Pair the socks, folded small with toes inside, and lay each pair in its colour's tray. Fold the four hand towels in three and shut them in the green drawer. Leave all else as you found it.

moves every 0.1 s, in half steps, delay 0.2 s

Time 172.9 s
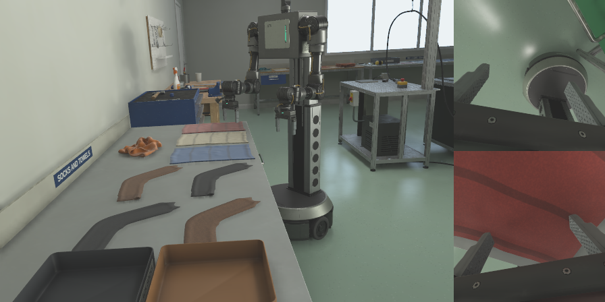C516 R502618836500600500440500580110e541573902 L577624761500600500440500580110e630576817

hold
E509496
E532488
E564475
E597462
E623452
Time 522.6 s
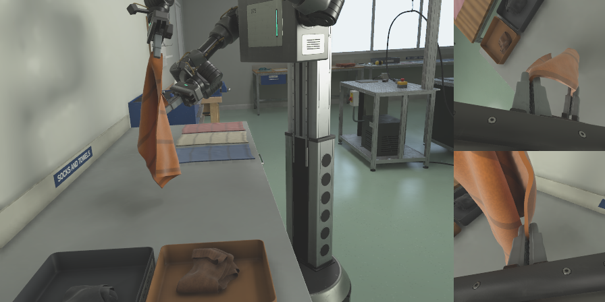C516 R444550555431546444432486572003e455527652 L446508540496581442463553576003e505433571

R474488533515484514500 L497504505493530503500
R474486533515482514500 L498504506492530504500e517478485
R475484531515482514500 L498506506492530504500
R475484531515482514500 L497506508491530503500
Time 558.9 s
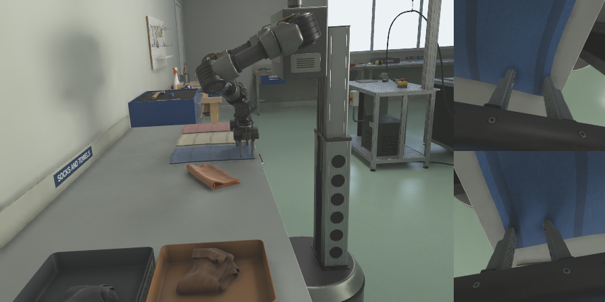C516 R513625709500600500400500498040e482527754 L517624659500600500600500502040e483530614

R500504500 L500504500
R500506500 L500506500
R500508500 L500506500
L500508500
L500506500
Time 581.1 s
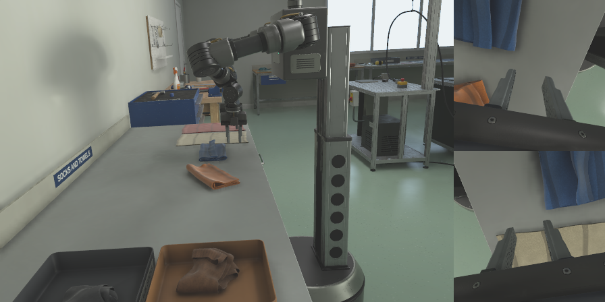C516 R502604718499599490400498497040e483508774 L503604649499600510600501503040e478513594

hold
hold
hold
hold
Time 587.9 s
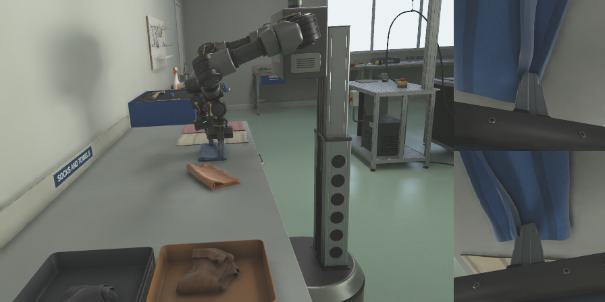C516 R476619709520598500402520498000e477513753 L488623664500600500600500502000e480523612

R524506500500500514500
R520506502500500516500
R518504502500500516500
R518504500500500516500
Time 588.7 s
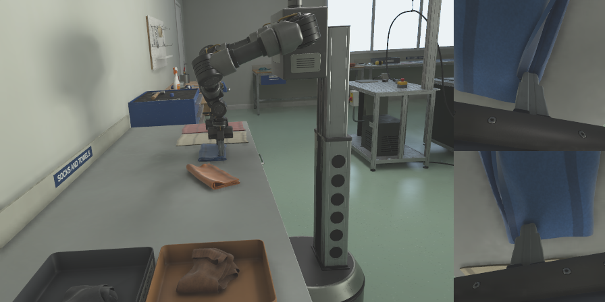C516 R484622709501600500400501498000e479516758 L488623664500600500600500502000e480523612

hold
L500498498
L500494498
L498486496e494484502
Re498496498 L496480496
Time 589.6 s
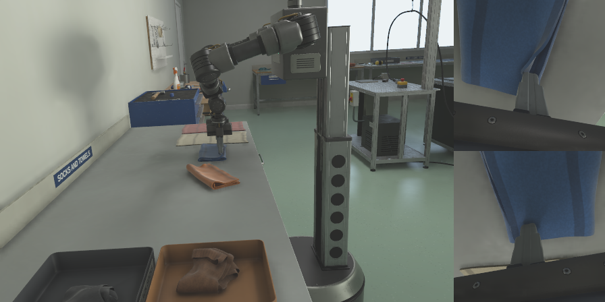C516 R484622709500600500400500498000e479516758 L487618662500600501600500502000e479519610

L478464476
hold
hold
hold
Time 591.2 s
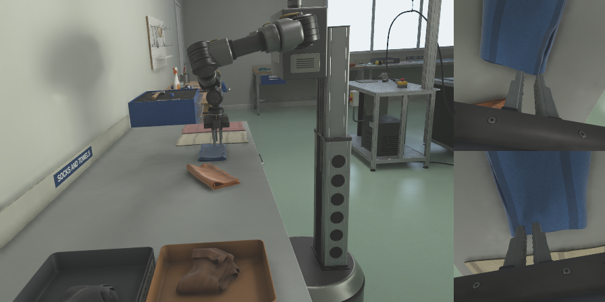C516 R484615709499600499400499498017e478512759 L486607655500600507600500502017e478512597

R540462495494500500507 L551484459502500500508
R556466493494500498500 L555486455
R568470491494500498508 L559488449500500498507e509496462
R580478489494500500500 L563492445500500498500e511500460
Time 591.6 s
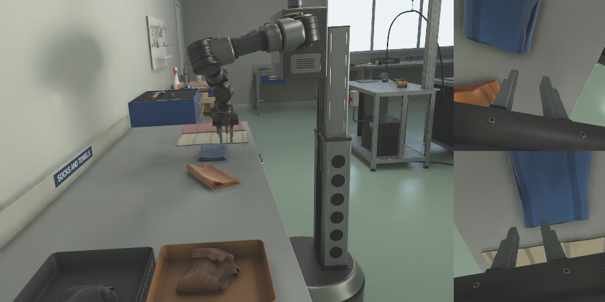C516 R491606708499600495400499498032e478506762 L496604647499600509600501503033e479511589

R582484487494500500500 L563494445e511502458
R556492493 L543498463
R522498498
L502500500500500500500
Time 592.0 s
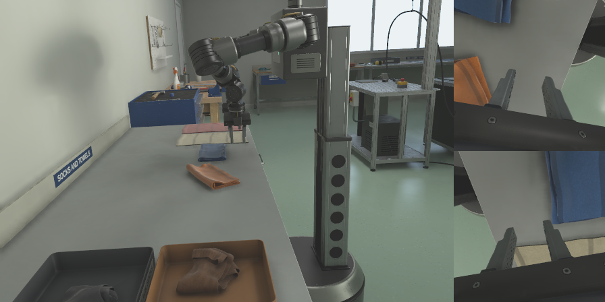C516 R506602705499600491400499498040e477507759 L508602636500600509600500502040e481511581

hold
R500500500 L500500502
B500500501
B500500506
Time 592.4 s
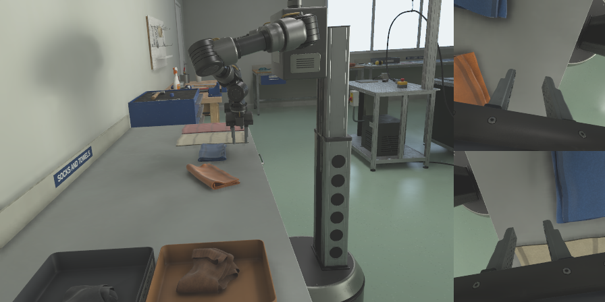C516 R507602706500600491400499498040e477507758 L509602636500600509600500502040e481511580

B500500513
B500500520
B500500526
L500500498 B500500533
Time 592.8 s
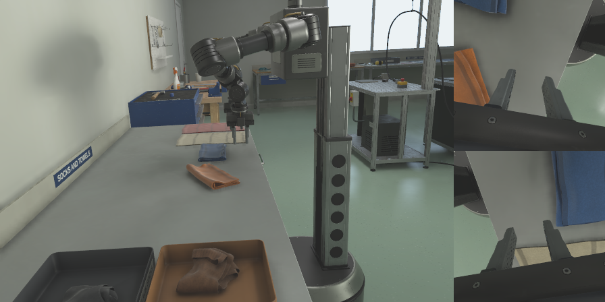C516 R507602703500600491400499496040e476507756 L510602634500600509600500505040e483511578

B500500539
R500500498 B500500545
B500500550
L500500498 B500500556
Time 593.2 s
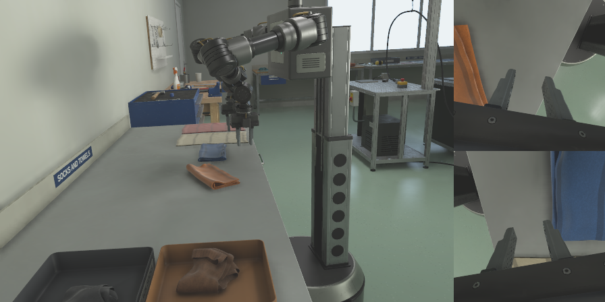C516 R504602695501600491401499485040e468507745 L514602626499600509599500515040e492511568

B500500561
L502500499 B500500565
B500500569
B500500573
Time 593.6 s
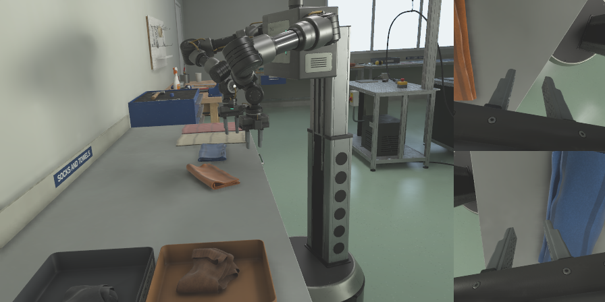C516 R501602680502600491405500468040e458507724 L523602614497600509595500532040e511511554

B500500576
R501500498500498500500 B500500578
B500500581
B500500584
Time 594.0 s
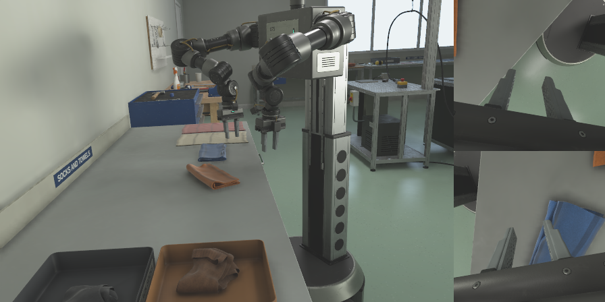C516 R502602661504600492414500448040e450507695 L538602601495600508585500552040e539511540

B500500584
B500500585
B500500586
B500500584
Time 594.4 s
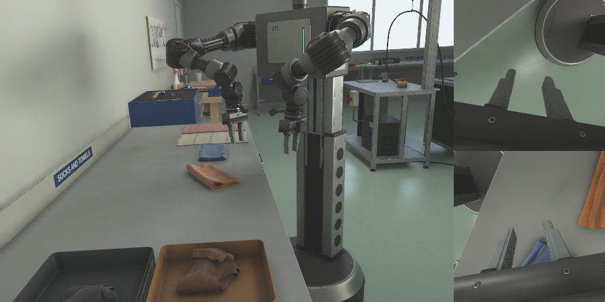C516 R507602639506600494431500428040e448507661 L558602591493600506569500572040e573511532

B500500583
B500500582
B500500581
B500500577
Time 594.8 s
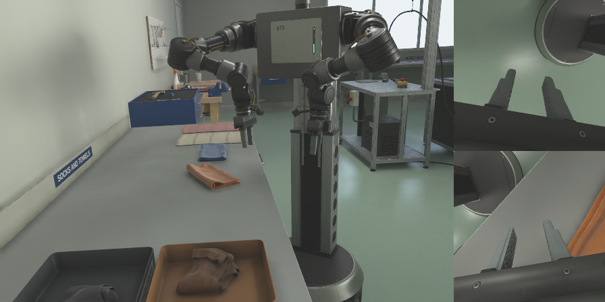C516 R518602620508600495451500413040e456507626 L579602586492600505549500587040e609511533

B500500574
B500500571
B500500568
B500500562
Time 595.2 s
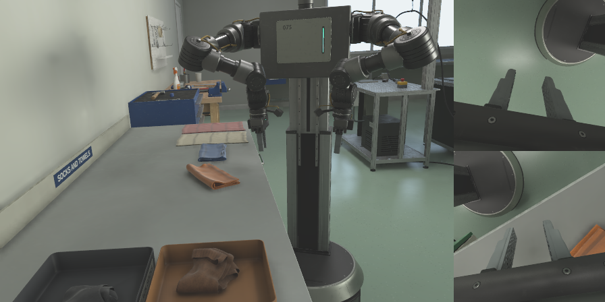C516 R532602606508600497473500404040e470507596 L599602587491600503528500596040e641511542

B500500557
B500500553
B500500547
R498498502 B500500541
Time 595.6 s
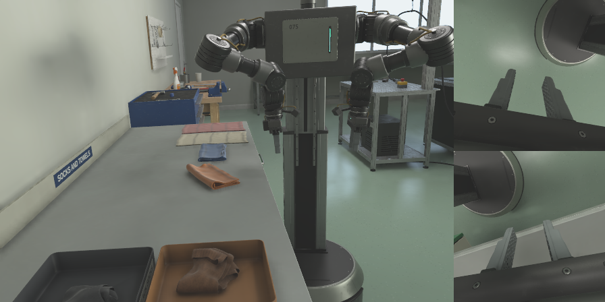C516 R545602597509600499491500400040e487507575 L615602591491600501509500600040e665511555

B500500535
R498500500 L498500500 B500500529
R498500500500502500500 B500500522
B500500515
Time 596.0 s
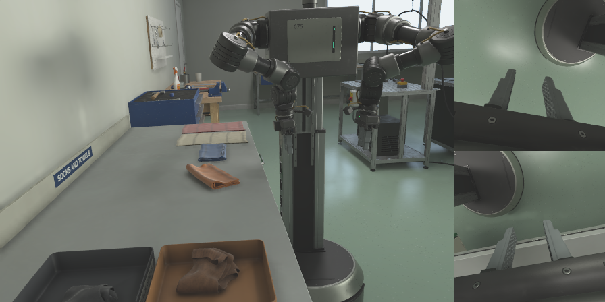C516 R554602593509600500502500400040e500507564 L624602594491600500498500600040e679511566

B500500509
B499500503
B494500500
B486500500
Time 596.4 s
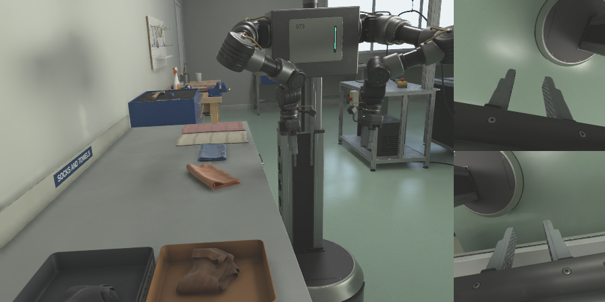C516 R558602592509600500506500400040e506507559 L627602596491600499493500600040e684511571

B477500500
B469500500
R500498506 B461500500
B454500500
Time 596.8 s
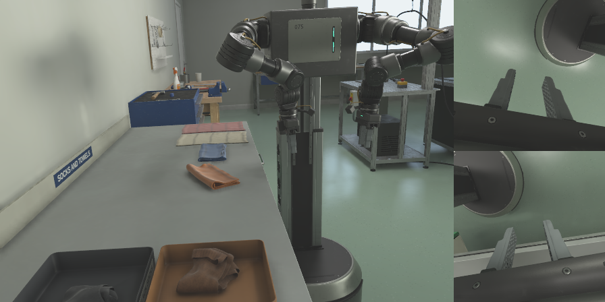C516 R557602598509600500506500400040e506507565 L627602603491600500493500600040e684511577

B447500499
B442500500
B437500500
L500498504 B435500500
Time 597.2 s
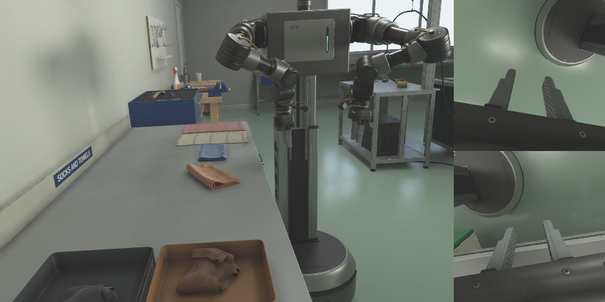C516 R556602619509600500506500400040e505507584 L626602624491600500493500600040e683511596

B432500500
B430500500
B429500500
B429500500
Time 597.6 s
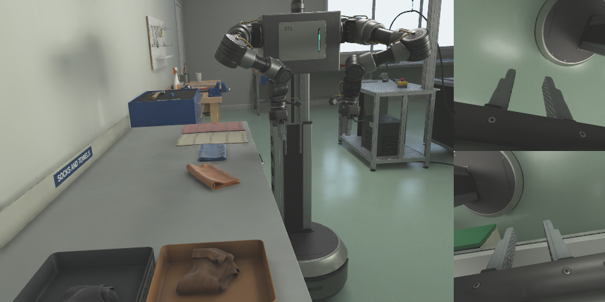C516 R554602649509600500506500400040e503507612 L624602653491600499493500600040e682511624

B431500500
B434500500
B438500500
B442500500
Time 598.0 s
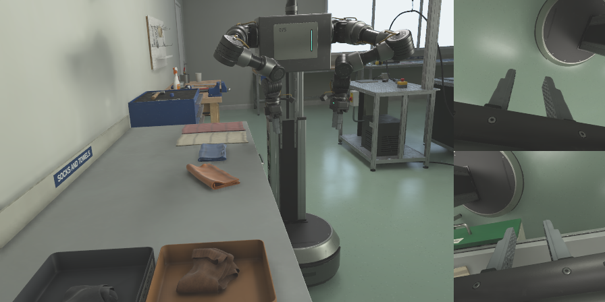C516 R553602679509600500506499400040e502507643 L623602684491600499493500600040e680511655

B447500500
B455500500
B461500500
B469500500
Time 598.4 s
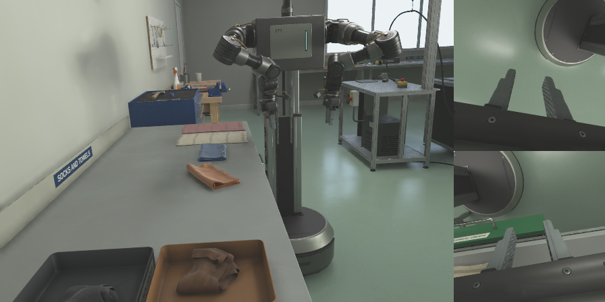C516 R551602703509600500506499400040e500507668 L621602708491600499493500600040e679511680

B477500500
B485500500
hold
B499500497
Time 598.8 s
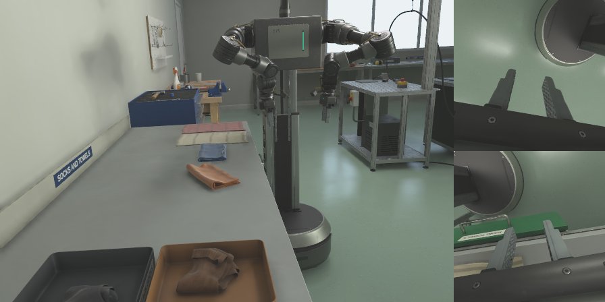C516 R551602716509600500506499400040e499507682 L621602720491600499493500600040e678511694

B500500491
B500500482
B500500474
L496498502 B500500467
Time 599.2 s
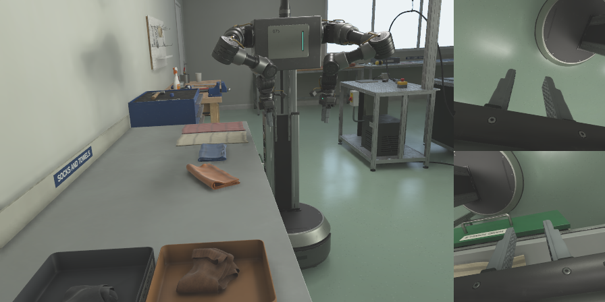C516 R550602717509600500504500400040e498507685 L620602720491600500495500600040e677511695

R496500502 B500500461
B500500454
B500500448
B500500442
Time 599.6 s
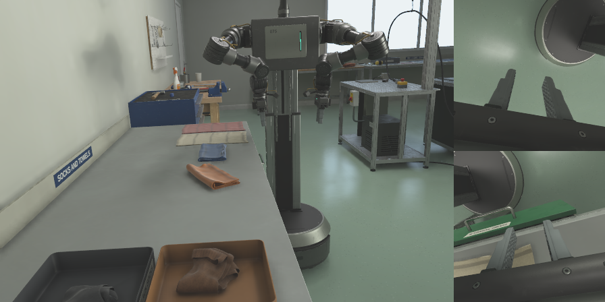C516 R541602721509600499494500400040e488507693 L611602717491600500505500600040e666511686

B500500437
B500500432
B500500427
L498500501 B500500424
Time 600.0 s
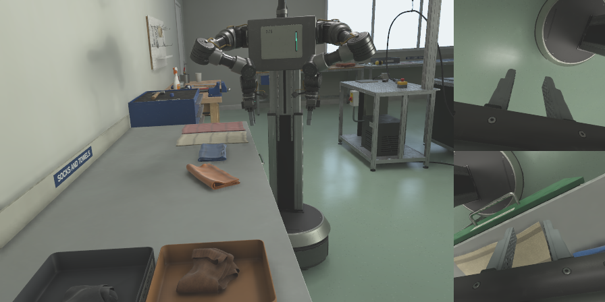C516 R528602729508600498476500403040e471507711 L596602712491600502523500597040e646511673

B500500422
B500500419
B500500417
B500500416
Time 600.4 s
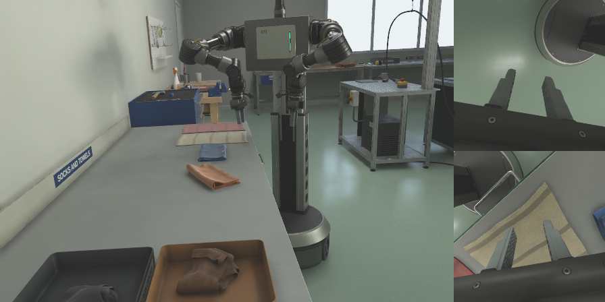C516 R513602743508600496454500411040e454507737 L575602711492600504545500589040e616511661

B500500416
B500500417
B500500417
B500500419
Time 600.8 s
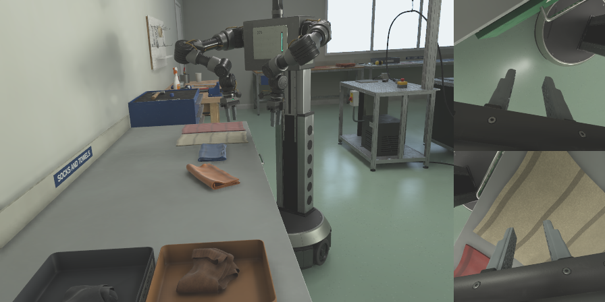C516 R502602762506600494433500425040e443507771 L554602715493600506566500575040e581511657

B500500421
B500500424
B500500429
B500500433
